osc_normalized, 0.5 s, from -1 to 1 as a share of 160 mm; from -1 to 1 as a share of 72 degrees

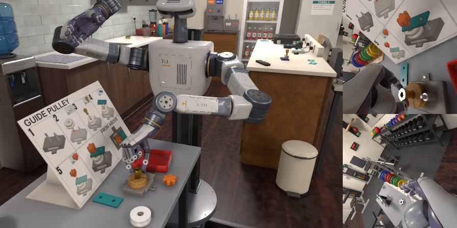R 537 -161 485, 76 62 -20, 52 -77 -38, 96, tips 15 -12 123, 21 106 124, 4 106 125, -13 107 122, -28 104 102. L 649 53 78, 30 21 -93, -58 81 0, 11, tips 15 -28 124, 15 -65 125, 7 -44 64, -10 -41 57, -21 -41 52. Camera 1271 386 553, -87 -31 -39, -33 94 0

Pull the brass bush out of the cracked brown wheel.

[0.000, 0.000, 0.000, 0.000, 0.000, 0.000, -1.00, 0.000, 0.000, 0.000, 0.000, 0.000, 0.000, 0.000, 0.000, 0.000, 0.000, 0.000, 0.000, 0.000, 0.000, 0.000, 0.144, -0.390, 0.112, -0.003, 0.003, -0.063, 1.00, -0.003, 0.002, 0.002, 0.003, -0.005, 0.002, 0.000, 0.001, 0.006, 0.003, -0.012, 0.001, -0.002, 0.001, 0.008]
